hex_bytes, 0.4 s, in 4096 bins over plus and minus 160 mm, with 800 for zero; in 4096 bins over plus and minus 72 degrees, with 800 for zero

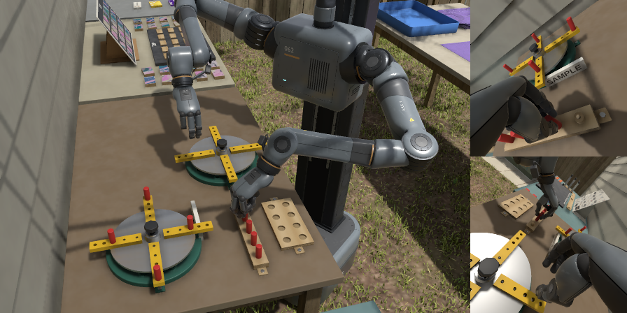R -129 718 1140, 0 100 0, 24 0 -97, 31, tips 17 23 124, 26 71 125, 6 70 125, -13 40 65. L 26 812 880, 1 100 0, 86 -1 50, 7, tips 16 -34 124, 24 -56 126, 6 -59 125, -13 -40 62. Base. Camera 871, 0 58 81, 100 0 0

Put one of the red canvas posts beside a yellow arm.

78A90F774800800800ABD8008008008008008008008008008037FE80C84B8366318017FF873FFF8008008008008008008008008007FF8007DD800800800
